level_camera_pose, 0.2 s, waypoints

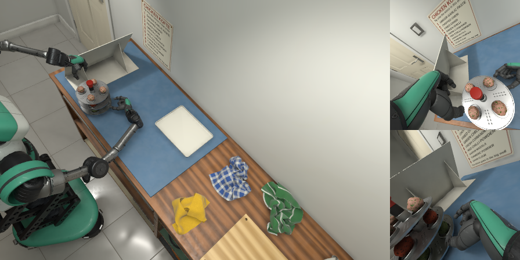R -310 1299 928, -92 31 24, 26 1 97, 29, tips 14 16 124, 15 77 126, 6 43 74, -10 40 66, -21 39 59. L -452 1097 955, 0 100 0, -40 0 -92, 32, tips 14 -14 124, 15 -80 126, 7 -43 74, -10 -41 66, -22 -39 59. Base. Camera 1354, 11 85 51, 99 -13 0
R423825482408531524526501597029t500500500i500500500m500500500r500500500l500500500 L387774489500600500460500408032t500500500i500500500m500500500r500500500l500500500 B500500500

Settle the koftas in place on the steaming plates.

R426824481409532527529501596029 L388775491500600499447500415033t500501500l500500499
